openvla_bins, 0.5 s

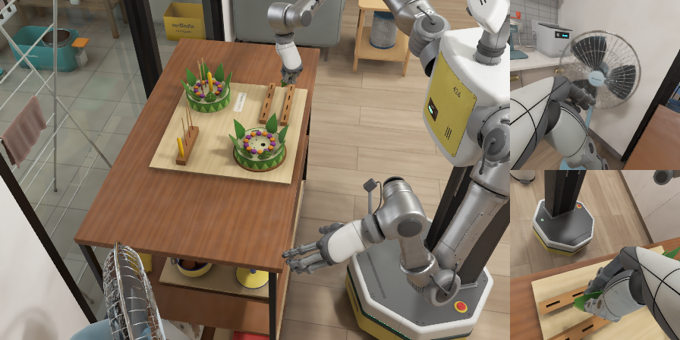R 116 -334 1725, -17 39 90, 46 84 -28, 2, tips 17 42 135, 26 59 136, 7 61 136, -10 43 70. L 118 166 1113, -56 15 81, 67 -49 56, 104, tips 9 10 133, 25 -112 135, 7 -113 135, -11 -113 131. Camera 1155, -3 -69 -73

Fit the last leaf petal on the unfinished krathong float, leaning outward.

117 139 115 129 179 180 0 128 128 128 128 128 128 128 128 128 128 128 128 128 128 128 128 128 128 255 128 128 128 128 128 128 128 128 128 128 128 128
